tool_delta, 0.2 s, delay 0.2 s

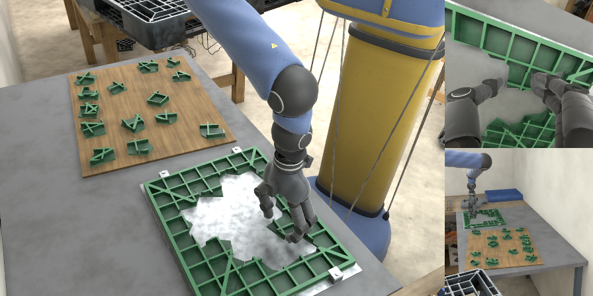R 138 721 576, 2 100 -1, 66 -3 -75, 58, tips 0 -41 177, 15 40 178, -15 40 178. Base. Camera 754, 0 65 76, 100 0 0

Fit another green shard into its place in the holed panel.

R500501481500500500501t500500500i500500500m500500500 B500500500
